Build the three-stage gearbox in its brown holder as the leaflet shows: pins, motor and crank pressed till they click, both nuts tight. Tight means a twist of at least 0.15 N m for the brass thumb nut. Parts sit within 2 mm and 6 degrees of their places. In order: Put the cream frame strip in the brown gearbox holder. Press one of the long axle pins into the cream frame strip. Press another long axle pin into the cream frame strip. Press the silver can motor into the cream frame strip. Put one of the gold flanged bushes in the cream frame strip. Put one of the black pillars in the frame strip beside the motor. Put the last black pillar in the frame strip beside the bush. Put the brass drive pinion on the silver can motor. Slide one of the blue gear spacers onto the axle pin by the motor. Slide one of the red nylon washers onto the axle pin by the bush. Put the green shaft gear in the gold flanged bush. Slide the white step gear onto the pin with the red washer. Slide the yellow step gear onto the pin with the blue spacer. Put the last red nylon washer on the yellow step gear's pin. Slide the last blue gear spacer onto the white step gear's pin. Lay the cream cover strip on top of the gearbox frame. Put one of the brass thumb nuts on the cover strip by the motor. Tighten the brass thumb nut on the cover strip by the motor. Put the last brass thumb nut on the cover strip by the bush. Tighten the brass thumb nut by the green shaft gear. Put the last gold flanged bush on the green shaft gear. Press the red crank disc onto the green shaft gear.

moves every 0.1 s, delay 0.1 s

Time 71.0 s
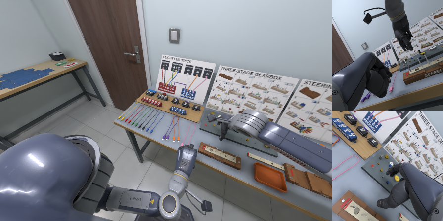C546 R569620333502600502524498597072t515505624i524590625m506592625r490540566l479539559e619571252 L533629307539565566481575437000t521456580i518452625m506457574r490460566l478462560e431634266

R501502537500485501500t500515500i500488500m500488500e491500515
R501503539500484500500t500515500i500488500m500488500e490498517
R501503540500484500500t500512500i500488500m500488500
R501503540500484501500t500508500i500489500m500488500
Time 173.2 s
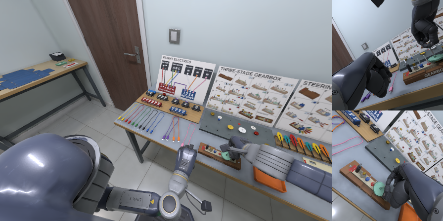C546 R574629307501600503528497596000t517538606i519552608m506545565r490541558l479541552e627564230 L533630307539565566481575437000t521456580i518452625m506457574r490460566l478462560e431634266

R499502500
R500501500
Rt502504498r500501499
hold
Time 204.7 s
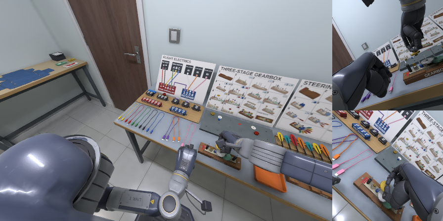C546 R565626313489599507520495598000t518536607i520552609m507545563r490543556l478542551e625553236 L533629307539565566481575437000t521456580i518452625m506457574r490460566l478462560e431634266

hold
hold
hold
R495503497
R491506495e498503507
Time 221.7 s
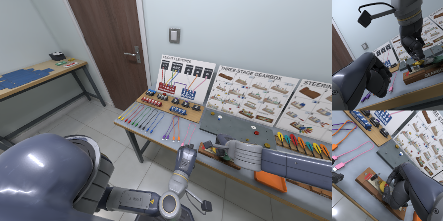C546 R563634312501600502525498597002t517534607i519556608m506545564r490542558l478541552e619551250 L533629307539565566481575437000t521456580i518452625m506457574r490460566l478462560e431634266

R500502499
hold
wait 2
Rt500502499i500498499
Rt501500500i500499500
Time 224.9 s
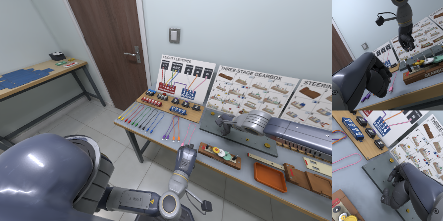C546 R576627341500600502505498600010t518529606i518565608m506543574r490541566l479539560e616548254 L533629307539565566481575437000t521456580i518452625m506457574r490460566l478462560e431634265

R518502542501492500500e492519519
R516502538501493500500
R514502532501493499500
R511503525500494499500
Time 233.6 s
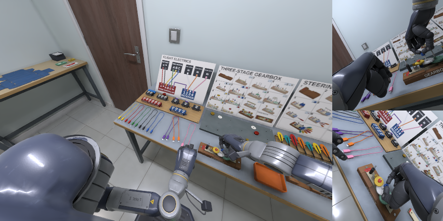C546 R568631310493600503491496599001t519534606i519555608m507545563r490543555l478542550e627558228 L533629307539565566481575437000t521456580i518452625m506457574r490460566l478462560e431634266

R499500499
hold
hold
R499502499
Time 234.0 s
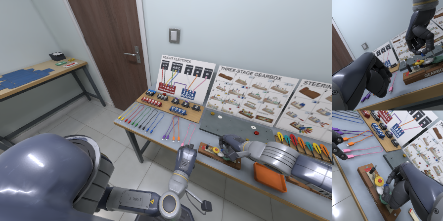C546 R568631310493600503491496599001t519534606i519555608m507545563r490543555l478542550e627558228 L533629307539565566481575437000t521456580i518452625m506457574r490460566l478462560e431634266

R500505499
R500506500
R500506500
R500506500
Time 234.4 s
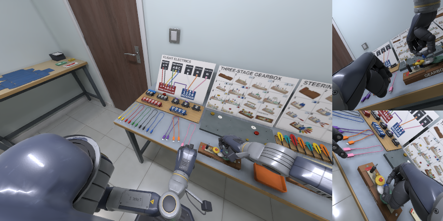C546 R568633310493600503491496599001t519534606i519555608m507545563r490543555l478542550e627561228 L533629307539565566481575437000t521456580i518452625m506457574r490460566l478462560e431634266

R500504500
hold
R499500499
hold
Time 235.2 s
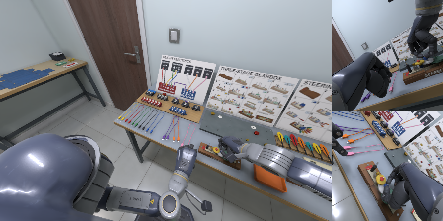C546 R568635310493600503491496599001t519534606i519555608m507545563r490543555l478542550e627562228 L533629307539565566481575437000t521456580i518452625m506457574r490460566l478462560e431634266

hold
R500500499
hold
hold
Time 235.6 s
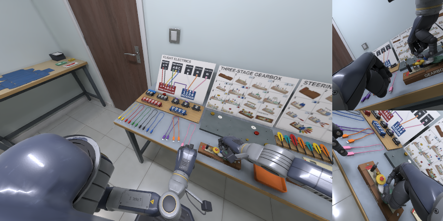C546 R568635310493600503491496599001t519534606i519555608m507545563r490543555l478542550e627562228 L533629307539565566481575437000t521456580i518452625m506457574r490460566l478462560e431634266

hold
Rt500502499i500498499
Rt499500500i500499500
Rt500498500i500502500
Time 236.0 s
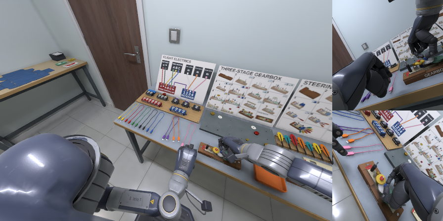C546 R568635310493600503491496599002t519534606i519556608m507545563r490543555l478542550e627562228 L533629307539565566481575437000t521456580i518452625m506457574r490460566l478462560e431634266

Rt500497500i500503500
Rt501495500i500505500
Rt499490501i498512500m500499505r500499502l500499501
Rt499492501i498512500m500499506r500498506l501498505
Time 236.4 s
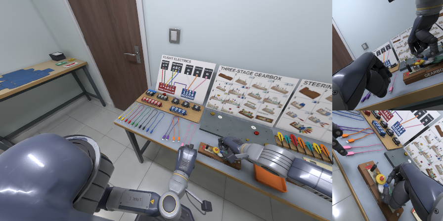C546 R568635310493600503491496599010t519528607i519561608m507545564r490542556l478542551e627562228 L533629307539565566481575437000t521456580i518452625m506457574r490460566l478462560e431634266

Rt498495500m500500506r500499505l500498504
Rm500500506r500499507l501498506
Rm500499505
Rm500499504r500499505l501499504
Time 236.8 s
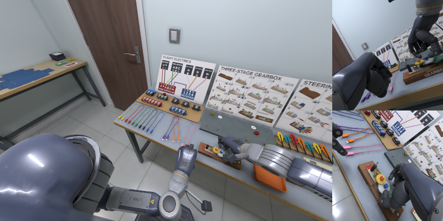C546 R568635310493600503491496599019t517523607i517570608m507544572r490541563l478539557e627562228 L533629307539565566481575437000t521456580i518452625m506457574r490460566l478462560e431634266

Rr500500502
Rm500500501r500500502
hold
R499495499
R499488499
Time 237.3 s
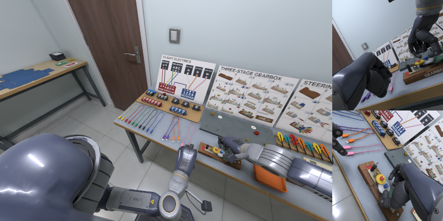C546 R568635310493600503491496599018t517523607i517570608m506544574r490540566l479539559e627561228 L533629307539565566481575437000t521456580i518452625m506457574r490460566l478462560e431634266

R500481499
R501478499e497478499
R505481499500502500500
R511488498500504500500
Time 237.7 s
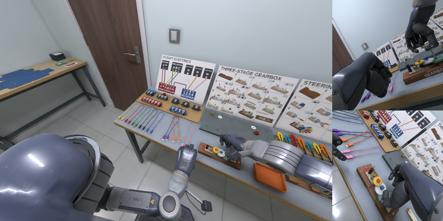C546 R569627310493600503491496600018t517523607i517570608m506544574r490540566l479539559e627554226 L533629307539565566481575437000t521456580i518452625m506457574r490460566l478462560e431634266

R520495497500506499500
R530500496500509499500
R538502495499512499500e500495480
R544503494499513498500e499495480
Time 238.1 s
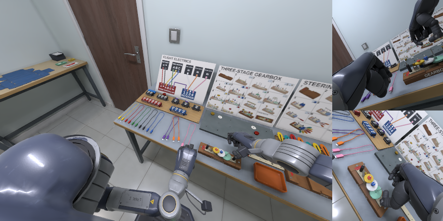C546 R580625308494600504502496600018t517523607i517570608m506544574r490540566l479539559e627552218 L533629307539565566481575437000t521456580i518452625m506457574r490460566l478462560e431634266

R547503494500514498500e499498478
R548504493500515498500e499501479
R548504493499515498500e499501483
R546503494499514498500e499501487
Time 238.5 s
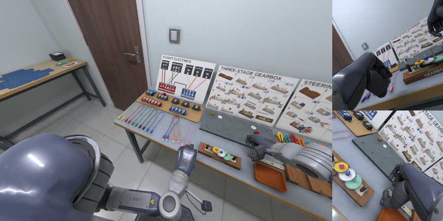C546 R601627306498600504524497597018t517523607i517570608m506544574r490540566l479539559e627551209 L533629307539565566481575437000t521456580i518452625m506457574r490460566l478462560e431634266

R541503495500513498500e499501491
R534503495500511498500
R526504496500508498500
R519508497499507499500
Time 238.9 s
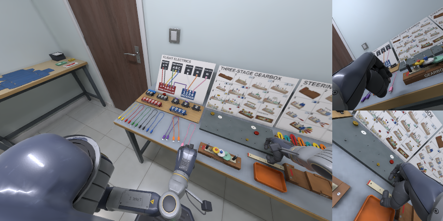C546 R618629304500600504541497591018t517523607i517570608m506544574r490540566l479539559e626553206 L533629307539565566481575437000t521456580i518452625m506457574r490460566l478462560e431634266

R513511498499505499500
R507514499500503499500
R502512499
R500506499
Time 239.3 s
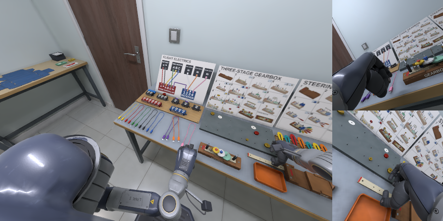C546 R623634303501600503546497589018t517523607i517570608m506544574r490540566l479539559e627557206 L533629307539565566481575437000t521456580i518452625m506457574r490460566l478462560e431634266

hold
R499499500
hold
R501501499t501505500i501495500
R505503496e499499499
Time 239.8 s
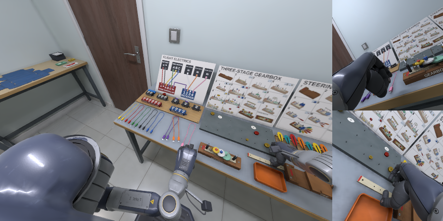C546 R623635303502600503546497589018t517524607i517570608m506544574r490540566l479539559e627558206 L533629307539565566481575437000t521456580i518452625m506457574r490460566l478462560e431634266

R508505494i500495500e499499497
R509505493i500495500
R509506493t500501500i500495500
R509507494t500502500i501495500
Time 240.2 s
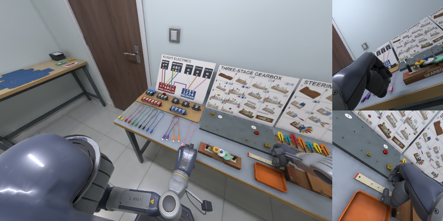C546 R627637301502600503546497589010t518529607i518564608m507544574r490540566l479539559e627557204 L533629307539565566481575437000t521456580i518452625m506457574r490460566l478462560e431634266

R509506494500499500500t500503500i501495500
R509506494t500504500i501495500
R509506494t500504500i500495500
R508506494t500504500i500495500
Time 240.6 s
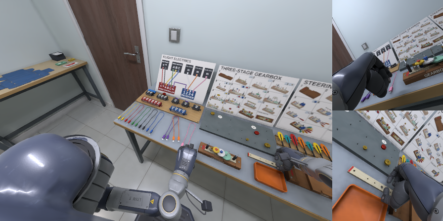C546 R632640299501600503546497589004t518532607i519557608m507544574r490540566l479539559e626559202 L533629307539565566481575437000t521456580i518452625m506457574r490460566l478462560e431634266

R507504495t500503500i500495500
R503501497t500503500i501495500
Rt500503499
Rt500504499
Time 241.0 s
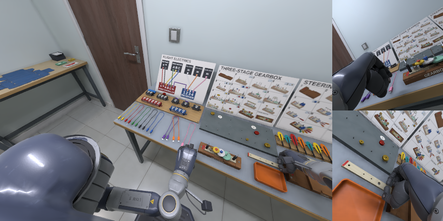C546 R634642297501600503546497589000t518536607i519552608m507544574r490540566l479539559e626559201 L533629307539565566481575437000t521456580i518452625m506457574r490460566l478462560e431634266

hold
Rt500504500
Rt500504500
R498499500t500504500i500500499
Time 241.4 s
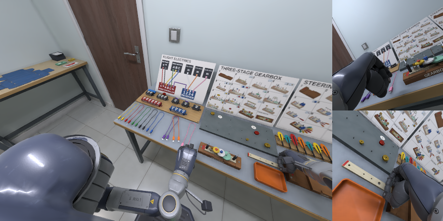C546 R634642297502600503546497589000t518539607i519551609m507544574r490540566l479539559e626559201 L533629307539565566481575437000t521456580i518452625m506457574r490460566l478462560e431634266

Rt500501499i500498498r500500499
Rt500501498i500497497m500500498r500500497l500501498
Rt500501498i500496498m500500497
Rm500500497r500500497l501500497
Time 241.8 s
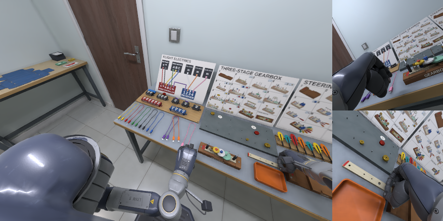C546 R634642297502600503546497589000t517540606i519551607m507544572r490540564l479539558e626559201 L533629307539565566481575437000t521456580i518452625m506457574r490460566l478462560e431634266

Rm500500497r500500497l500501498
R499501500m500500497r500501498
R499504500r500501498l500501499e501501503
R498506500
R499506499
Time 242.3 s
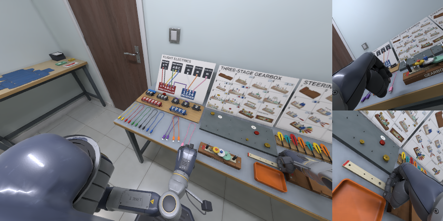C546 R634644297502600503546497589000t517539606i519551608m507544569r490541561l478540555e626560201 L533629307539565566481575437000t521456580i518452625m506457574r490460566l478462560e431634266

R499506499
R501504499
R505503496
R511502492t501504499
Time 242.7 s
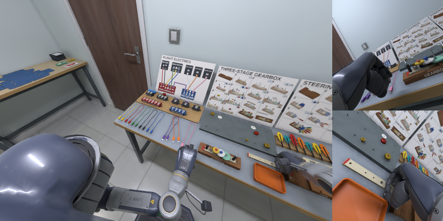C546 R634646297501600503545496589000t517539606i519550607m507544568r490541561l479540555e626562201 L533629307539565566481575437000t521456580i518452625m506457574r490460566l478462560e431634266

R516502490t501507497i501495497m500500499r500500499l500500499
R518502490t501508496i501494496m500500497r500501498l500501498
R518502489r500501497e499490500
R520502488m500500497l500501498
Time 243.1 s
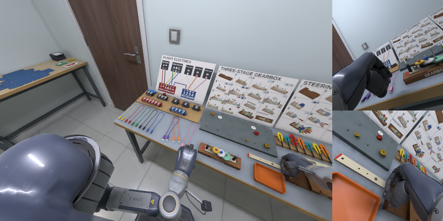C546 R640646295501600504545496589000t520540606i521550607m507544567r490542559l478541554e626559200 L533629307539565566481575437000t521456580i518452625m506457574r490460566l478462560e431634266

R523502487m500501498r500501497l500501498
R524502486m500501498
R523503486m500501498
Rl500500499
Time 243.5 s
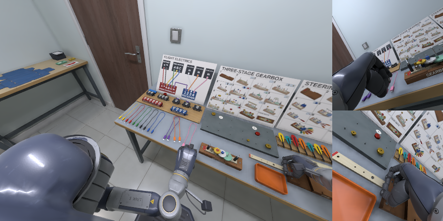C546 R643646293500600504545496589000t526540605i522550607m507545564r490543556l478542552e628557199 L533629307539564566481575437000t521456580i518452625m506457574r490460566l478462560e433634265

hold
hold
R523504486
R524506484498500498500
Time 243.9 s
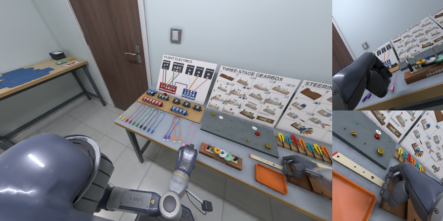C546 R643646293501600504545496589000t526540605i522550607m507545563r490543556l478542551e628557199 L534629307539565566481575437000t521456580i518452625m506457574r490460566l478462560e433634265

R530506480
R537506477e498491496
R543506474e498492496
R504502498500500500500e500502499 B500500500
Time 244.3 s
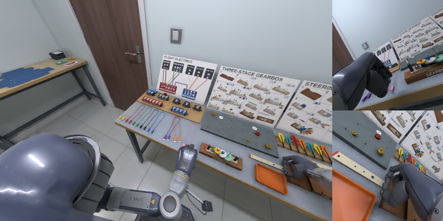C546 R645646293500600505544496590000t526540605i523551607m507545563r490543556l478542551e629555200 L534629307539564566481575437000t521456580i518452625m506457574r490460566l478462560e435634265

R504502499500501500500
R504503498
hold
hold
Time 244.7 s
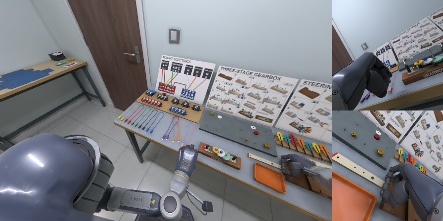C546 R641646295500600505545496589000t525540605i522550607m507545563r490543556l478542551e626557201 L533629307539565566481575437000t521456580i518452625m506457574r490460566l478462560e431634266

R504500496
R501497497
R498494499
R495490502
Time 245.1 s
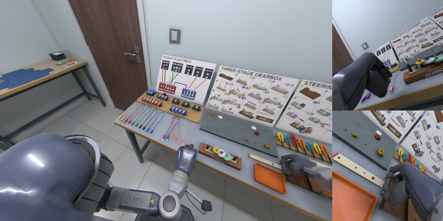C546 R641645294500600504545496589000t523540606i522550607m507545563r490543556l478542551e626557200 L533629307539565566481575437000t521456580i518452625m506457574r490460566l478462560e431634266

R491486504500498500500
R487485506500495501500
R486488507500490500500
R486491507500485500500e499486507
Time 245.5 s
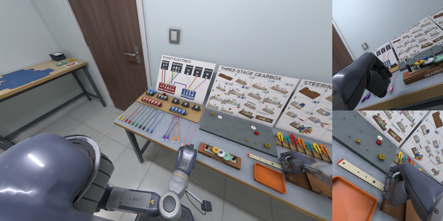C546 R637640297499600504540496591000t520540606i522550607m507545563r490543556l478542551e625552202 L533629307539565566481575437000t521456580i518452625m506457574r490460566l478462560e431634266

R486496506500483500500e500496503
R487499506500482499500t498505498i498495498m500501499r499501499l500500499e502512499
R485501506500482499500t498500500i498499500m500500499e503524497
R485501506500482500500t498500499i498500500m500499502r500500501l501499501e502525495
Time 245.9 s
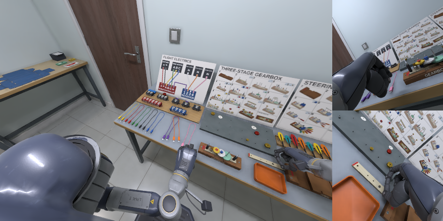C546 R632639299499600504519496598000t520540606i521550607m507545563r490543556l478542551e626552202 L533629307539565566481575437000t521456580i518452625m506457574r490460566l478462560e431634266

R485500506500482500500m500499504r500499503l501499503
R485500507500482499500m500499504r500498504
R486501506500482499500m500500503l501499503
R486501506500482500500r500499502
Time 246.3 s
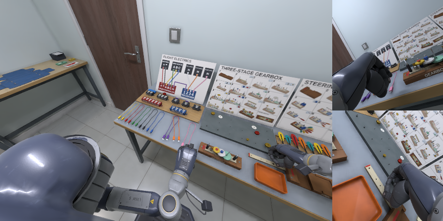C546 R625639302499600503489496599000t518539606i519551608m507544566r490542559l478541553e627564202 L533628307539565566481575437000t521456580i518452625m506457574r490460566l478462560e431634266

R486501506500482500500m500500502e501517509
R485501507500482499500i501498499e501514512
R486502506500482499500e501512514
R486505506500484500500
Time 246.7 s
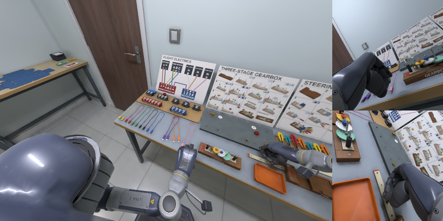C546 R619640305499600503462497593000t518539606i520551608m507544568r490541560l479540554e627572207 L533629307539565566481575437000t521456580i518452625m506457574r490460566l478462560e431634266

R491509504500490500500i500498499
R494512502
R497510500
R499507500t499502499
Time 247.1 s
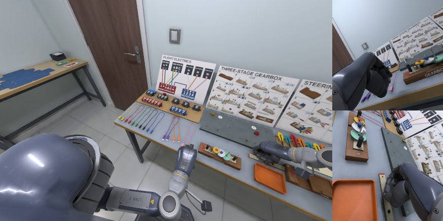C546 R616645307498600503451497587000t518539606i520551607m507544568r490541560l479540554e627576209 L533629307539565566481575437000t521456580i518452625m506457574r490460566l478462560e431634266

R499506499
R498505500
R493504502t500504499i500497499l500500501
R487504505t501507498i501495498m500500499l500501500e501498506
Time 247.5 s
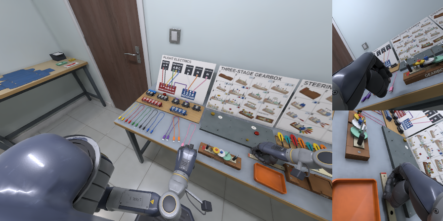C546 R616646307498600503452496587000t518539605i520550606m507544568r490541560l479540554e627577210 L533629307539564566481575437000t521456580i518452625m506457574r490460566l478462560e431634266

R482504507t501508497i501494497m500500497r500501498l500501498e502494510
R480504508e501497509
R479504508m500500497r500501497e501497510
R479504507m500501498l500501498e501496510
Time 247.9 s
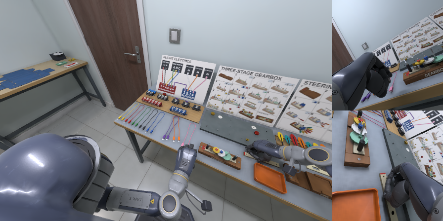C546 R609646311498600503452496587000t518540605i521550606m507544565r490542558l478541553e627575214 L533629307539565566481575437000t521456580i518452625m506457574r490460566l478462560e431634266

R478504506m500501498r500501498e501497509
R479504504
R480504502
R482504500
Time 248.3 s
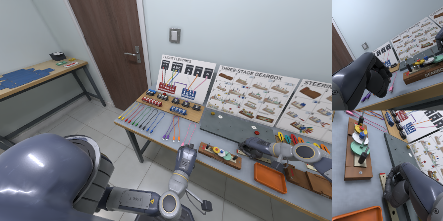C546 R601645314498600503452497587000t518540605i521550606m507545563r490543556l478542551e628572218 L533629307539565566481575437000t521456580i518452625m506457574r490460566l478462560e431634266

R487504499
hold
hold
hold
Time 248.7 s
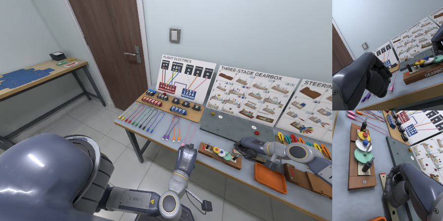C546 R598645314498600503452496587000t518540605i521550606m507545563r490543556l478542551e628572219 L533629307539565566481575437000t521456580i518452625m506457574r490460566l478462560e431634266

R498499498
R499494498500501499500
R499491499500504499500
R499489499500507500500r500500499
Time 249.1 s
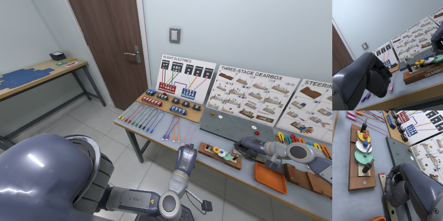C546 R597644313499600503454497589000t518540606i521550607m507545563r490543556l478542551e628569218 L533629307539565566481575437000t521456580i518452625m506457574r490460566l478462560e431634265

R498493499500506500500
hold
R499499500
hold
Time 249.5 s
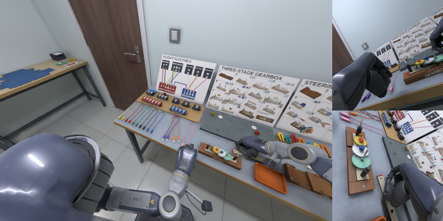C546 R597642313499600503458497591000t518540606i521550607m507545563r490543556l478542551e628567218 L533629307539565566481575437000t521456580i518452625m506457574r490460566l478462560e431634266

hold
Rt500502499i499498499m500501498r499501498l500501499
Rt500500499i499500500m499500500r500500501l501500500
R500500499m500499502r500499502l501499502
Rm500498504r500498504l501498503
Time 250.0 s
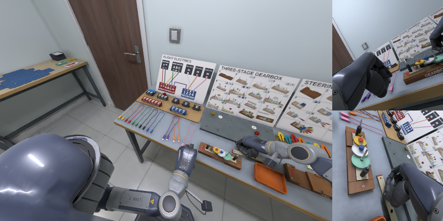C546 R597642313499600503458497591000t518539606i520551607m506545562r490543556l478542551e628567218 L533629307539565566481575437000t521456580i518452625m506457574r490460566l478462560e431634266

Rm500499504r500499503l500498503
Rr500499502l500499502
Rm500500502
R500497499500504500500t500499500i500501500m500500502r500500501l501500501e500491502
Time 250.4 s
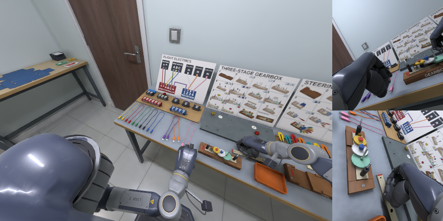C546 R598642313499600503458497591000t518539605i520551607m506544567r490541559l478540554e628567218 L533629307539565566481575437000t521456580i518452625m506457574r490460566l478462560e431634266

R501494499500510500500t499493502i499509501m500500504r500500502l501500502e500478503
R502492498500515500500t499488502i498517501m500500506r500499505l500500503e499470504
R502493497500517500500t499486501i497518500m500500506l500500503e498468505
R503493496500517500500r500499504
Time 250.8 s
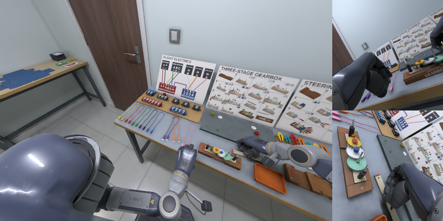C546 R599640313499600503474497597007t517531607i519563608m506544572r490541563l478540556e628556219 L533629307539565566481575437000t521456580i518452625m506457574r490460566l478462560e431634266

R504495496500516500500l500500502
R505496495500516500500i500501500
R506496495500517500500r500500501e500502495
R506497495500518500500i500499500l500499501e502510491
